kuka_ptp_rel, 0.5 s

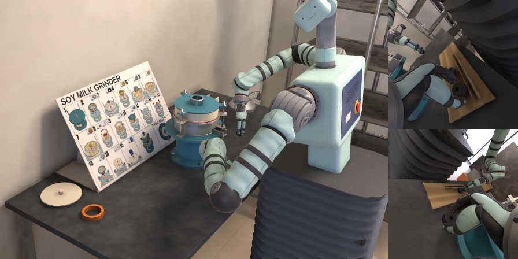R joints 68 64 -81 106 129 -60 -59, 391 -155 95, 1 0 -100, -42 91 0, 24, tips 13 20 104, 20 56 105, 5 57 105. L joints 18 51 -42 124 81 -69 -15, 307 128 33, 0 -1 -100, -8 100 -1, 43, tips 13 -11 105, 20 -67 105, 6 -67 105. Torso joints 216. Base. Camera -315 1410 978, 45 -76 -46, -85 -53 5

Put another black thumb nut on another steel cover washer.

R: GRIP(8.8)
L: PTP_REL {A1 -0.24, A2 -0.32, A3 -0.22, A4 -0.59, A5 -0.38, A6 0.41, A7 -0.62}
L: GRIP(33.4)
L: SET_thumb({thumb_x 0.0, thumb_y -5.3, thumb_z 0.1})
L: SET_index({index_x 0.0, index_y 4.6, index_z 0.0})
L: SET_middle({middle_x 0.0, middle_y 4.9, middle_z 0.0})
